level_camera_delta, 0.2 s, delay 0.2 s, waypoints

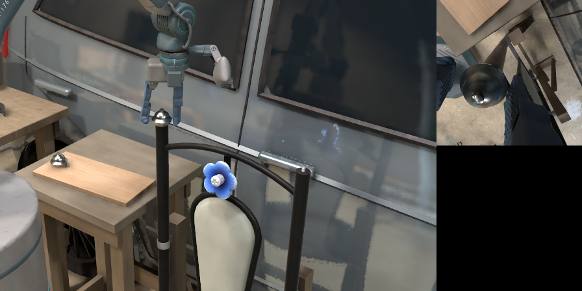R -91 630 1348, -1 100 -1, 99 2 13, 58. Base. Camera 1623, 1 46 89, 100 -3 0

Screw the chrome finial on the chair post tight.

R494500513501442500500 B500499500
